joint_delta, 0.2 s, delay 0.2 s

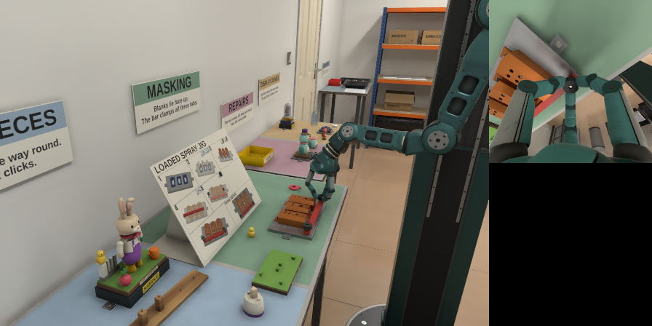R joints 104 7 83 24 -55 145, 26 -397 45, 4 -1 -100, -24 97 -2, 20, tips 0 -18 152, 17 10 151, -15 9 151. Torso joints 811. Base. Camera 1179 -212 601, -86 -36 -36, -39 92 0

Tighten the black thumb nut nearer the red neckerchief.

R475487516399544667486t500519490i478487486m520487487 B500500500
